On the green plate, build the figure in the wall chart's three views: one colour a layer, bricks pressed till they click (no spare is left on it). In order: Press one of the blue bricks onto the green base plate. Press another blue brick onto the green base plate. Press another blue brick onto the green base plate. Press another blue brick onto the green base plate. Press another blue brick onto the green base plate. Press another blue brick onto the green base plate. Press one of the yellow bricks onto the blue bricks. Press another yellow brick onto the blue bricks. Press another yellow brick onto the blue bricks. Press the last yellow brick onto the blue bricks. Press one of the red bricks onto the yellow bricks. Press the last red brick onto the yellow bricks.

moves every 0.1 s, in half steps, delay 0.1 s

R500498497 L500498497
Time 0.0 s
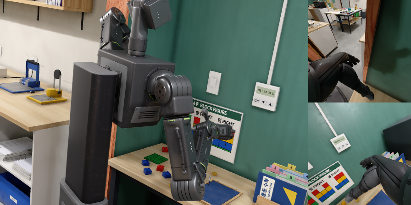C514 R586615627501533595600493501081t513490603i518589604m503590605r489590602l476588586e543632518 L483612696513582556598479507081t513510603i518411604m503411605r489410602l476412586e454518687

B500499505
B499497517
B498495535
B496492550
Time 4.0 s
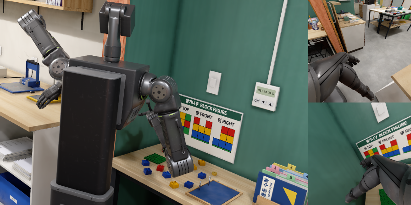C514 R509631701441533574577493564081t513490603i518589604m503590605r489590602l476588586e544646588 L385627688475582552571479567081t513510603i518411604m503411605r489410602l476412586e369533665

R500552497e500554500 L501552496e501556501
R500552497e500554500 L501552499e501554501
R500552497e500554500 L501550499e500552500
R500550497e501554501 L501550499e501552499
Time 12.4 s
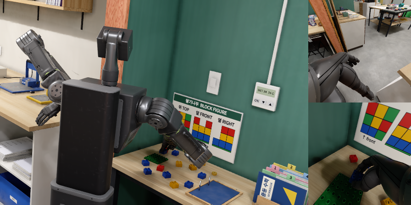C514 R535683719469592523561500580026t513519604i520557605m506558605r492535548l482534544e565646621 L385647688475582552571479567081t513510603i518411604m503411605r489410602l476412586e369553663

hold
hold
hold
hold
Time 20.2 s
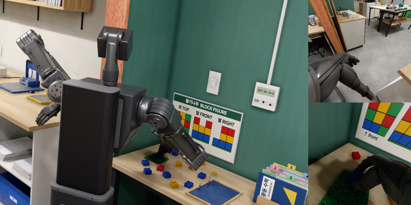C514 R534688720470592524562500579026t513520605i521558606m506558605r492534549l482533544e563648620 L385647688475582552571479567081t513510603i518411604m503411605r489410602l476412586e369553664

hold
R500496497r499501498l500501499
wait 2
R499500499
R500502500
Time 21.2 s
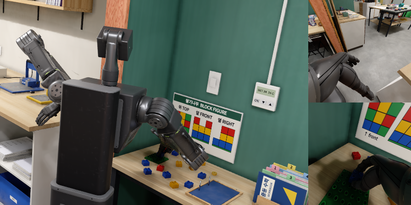C514 R534689720470592524562500579026t513520605i521558606m506558605r491535548l482534543e563648621 L385647688475582552571479567081t513510603i518411604m503411605r489410602l476412586e369553664

R501518499
R500518497
R500518497
hold
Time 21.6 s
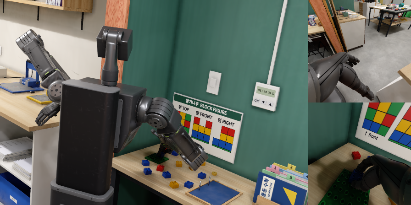C514 R535690720470592524561499579026t513520605i521558605m507558605r491535548l482534543e563648621 L385647688475582552571479567081t513510603i518411604m503411605r489410602l476412586e369553664

hold
hold
R500504497t502516496i498492498m499493498e504496504
R500498497t499500500i500499500m500499500
Rt500499500i500501500m500501500
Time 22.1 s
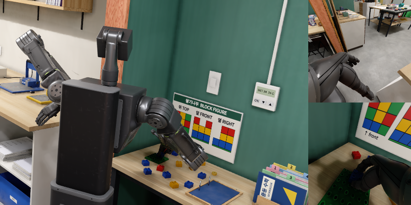C514 R535690720470592524561499579026t513519605i521558605m507558605r491535548l482534543e563648621 L385647688475582552571479567081t513510603i518411604m503411605r489410602l476412586e369553664

R500498497t500499500i500501500m500501500
Rt500499500i500502500m500502500
R500492497t500498500i500503500m500503500
R503472500500498500500t500492500i500508500m500508500r500500502l500499502
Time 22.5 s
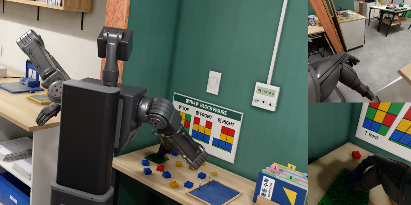C514 R534690720470592524561500579031t513517605i521560606m507561605r491535548l482534543e564648621 L385647688475582552571479567081t513510603i518411604m503411605r489410602l476412586e369553663

R510452507i499508500m499509500r500499503l500499504
R535452527500494500500m499506500
R565466548500490500500m499502500r500500505
R588484565500486500500r500500504l500500501
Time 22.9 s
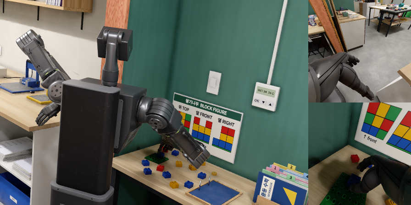C514 R537683722469592523560500580047t513510605i520568606m506569605r491534551l482533547e566644623 L385647688475582552571479567081t513510603i518411604m503411605r489410602l476412586e369553663

R595492572500486500500l500500501
R586492566500488500500t499500500r500500502l500500501
R571492554501490499500l500500501
R545500531l501500501
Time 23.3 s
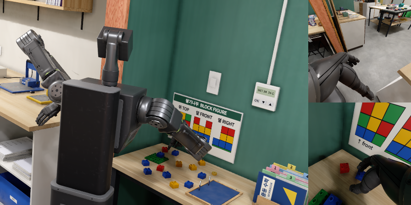C514 R552682734467592520553501585047t513509605i520569606m505569605r491534555l481533548e566638631 L385647688475582552571479567081t513510603i518411604m503411605r489410602l476412586e369553663

R523510514501496499500t500501500
Rl501500501
hold
hold
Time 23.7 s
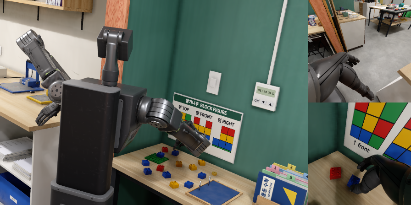C514 R556683737467593519551500586047t512510605i520569606m505569605r491534555l482533549e565637633 L385647688475582552571479567081t513510603i518411604m503411605r489410602l476412586e369553663

hold
R500500497
hold
R500500497
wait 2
R499518499t500505500i500495500m500495500
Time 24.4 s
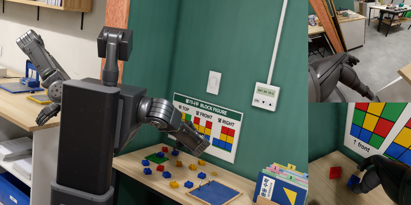C514 R556684737468593519551500586047t512510605i520569606m505569605r492534556l482533549e565637633 L385647688475582552571479567081t513510603i518411604m503411605r489410602l476412586e369553663

R497536497501502501500
R499544496i500495500m500495500
R500538497t500504500i500494500m500495500
R500522497t500504500i500494500m500495500
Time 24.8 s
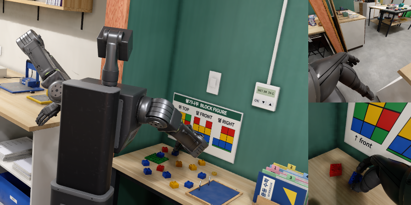C514 R556689737467592520552500586037t513514605i520563606m505564605r492534556l482533549e563638633 L385647688475582552571479567081t513510603i518411604m503411605r489410602l476412586e369553663

Rt500504500i500494500m500495500
R500502497t500505500i500493500m500495500
Rt500500499i500499500m500495500
Rt500507499i500496499m500497499
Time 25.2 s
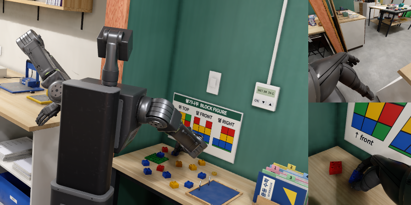C514 R556691737467592520552500585029t513516605i520558606m506558606r492534556l482533549e562639633 L385647688475582552571479567081t513510603i518411604m503411605r489410602l476412586e369553663

Rt501519495i499491497m499493497r500500498l500500499
Rt503529490i498486495m499489495l500500498
Rt503531489i498485495m499487495r500500497
Ri498484495l501500498
Rr500500498l501500498
R497484497r500500498
R492458494500502500500m500487494r500500498l500500498e516486496
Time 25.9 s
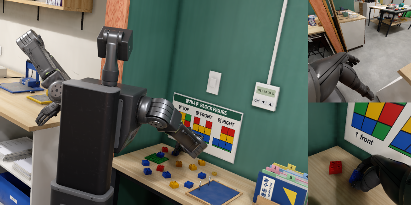C514 R556691737467592520552500585026t513519604i520557605m505557605r492533552l483533546e562639633 L385647688475582552571479567081t513510603i518411604m503411605r489410602l476412586e369553663

R467442484500506500500
R433442470500510500500r500500498l500500498
R402460456500512500500
R384478449500512500500
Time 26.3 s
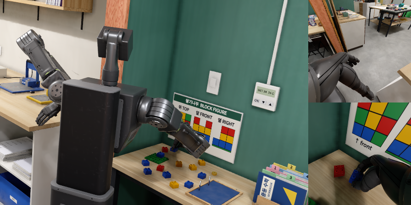C514 R550683734468592521555500583026t513519604i520557605m505557605r492533550l482533544e565640630 L385647688475582552571479567081t513510603i518411604m503411605r489410602l476412586e369553663

R385488451500510500500r500501498l500501499
R397490456500510500500
R422494468
R455506480
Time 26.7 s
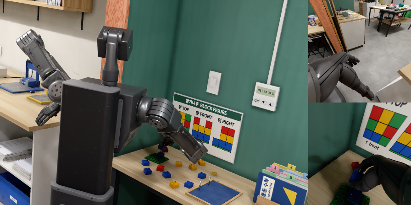C514 R533681728470592523560499580026t513519604i520557605m505557605r492534548l482534543e562644628 L385647688475582552571479567081t513510603i518411604m503411605r489410602l476412586e369553664

R480514489
hold
hold
hold
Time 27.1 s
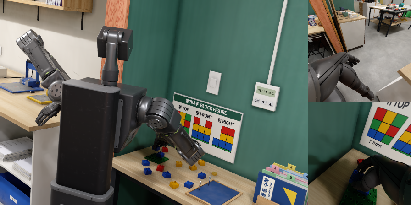C514 R527682725470592524561499579026t513519604i520557605m505557605r492534548l482534543e560647627 L385647688475582552571479567081t513510603i518411604m503411605r489410602l476412586e369553664

hold
R501506499500502503500e503496503
R503512500
R503518500
R501520499
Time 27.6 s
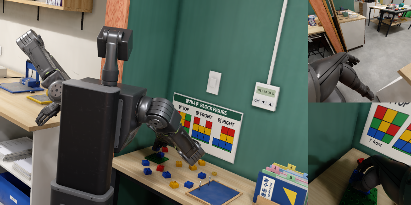C514 R528684725469592524562500579026t513519604i520557605m505557605r492534548l482534543e560646627 L385647688475582552571479567081t513510603i518411604m503411605r489410602l476412586e369553663

R501520496
R503520494
R503518494
R504516496
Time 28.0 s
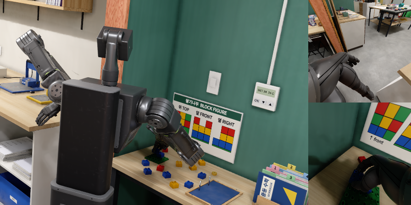C514 R528687725469592524562500579026t513519604i520557605m505557605r492534548l482534543e559647627 L385647688475582552571479567081t513510603i518411604m503411605r489410602l476412586e369553663

hold
R503504500
R504502501
R504504501
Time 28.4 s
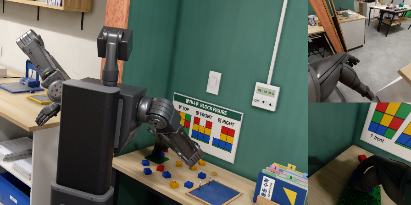C514 R528689725469592524562500579026t513519604i520557605m505557605r492534548l482534543e559648627 L385647688475582552571479567081t513510603i518411604m503411605r489410602l476412586e369553664

R503512500
R501520499
R500520497
hold
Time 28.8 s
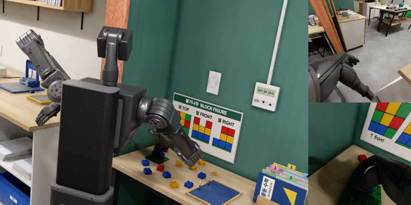C514 R528690725469592524562500579026t513519604i520557605m506557604r492534548l482534543e559648627 L385647688475582552571479567081t513510603i518411604m503411605r489410602l476412586e369553664

R501514499
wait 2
R501506499t502523493i498487496m499491497r500501500
R501500499t500508498i499496499m500497499
R501498499t500499500i500501500m500501500r500499500
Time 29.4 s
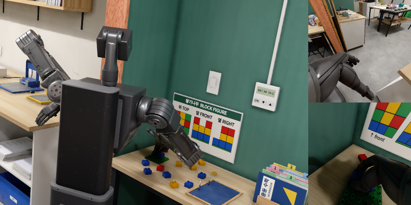C514 R528690725469592524561500579026t513519604i521557605m505557604r492534548l482534543e559648627 L385647688475582552571479567081t513510603i518411604m503411605r489410602l476412586e369553664

R500498497t500499500m500501500r500499500
Rt500499500i500502500m500502500
R500492497t500499500i500503500m500502500
R499472496500496497500t500496500i500507500m500506500r500500501l500500501
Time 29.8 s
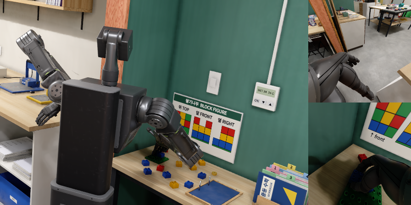C514 R528690725469592524562500579031t513516604i521559605m506559604r492534548l482534543e559648626 L385647688475582552571479567081t513510603i518411604m503411605r489410602l476412586e369553663

R497454492500492494500t500492500i500510500m500510501r500499502
R491454480497482486500t500494500m500508501r500500504l500499504
R486468469497472477500t500497500l500499503
R479482459496466473500r500500502
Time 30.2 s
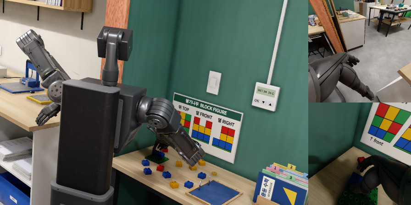C514 R528684724471593522558499581046t513510604i521568606m506568605r492533550l482534545e561646627 L385647688475582552571479567081t513510603i518411604m503411605r489410602l476412586e369553663

R479490456496464470500r500500502l500500501
R476494453496462470500l500500501e524482493
R477498455494462469500i499500500r500500502l500500501
R476498453494462469500r500500503l501499503
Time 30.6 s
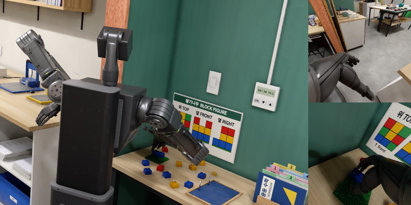C514 R524682716485598515537492592047t513509604i520569605m506569605r492534553l482533547e565643625 L385647688475582552571479567081t513510603i518411604m503411605r489410602l476412586e369553664

R479498453496462470500
R477498452496462470500l500500501
R479498453496462470500l500500501
R477500452494462469500
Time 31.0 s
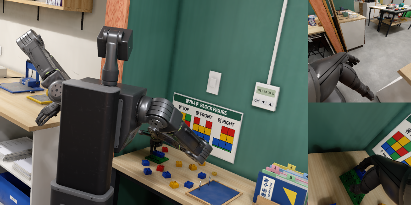C514 R521682709500599511515490598047t513509604i520569605m506569605r492533556l482533550e568641623 L385647688475582552571479567081t513510603i518411604m503411605r489410602l476412586e369553664

R477500452494462469500
R477500452494462469500
R476500453496462470500
R477502452496462470500
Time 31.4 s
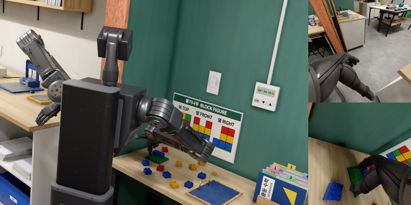C514 R518682701516598510491492599047t513509604i520569605m506569605r492533556l482532550e570640623 L385647688475582552571479567081t513510603i518411604m503411605r489410602l476412586e369553664

R479502453496464470500e508486506
R480496458496466473500
R484492465496472476500
R490500476497482486500
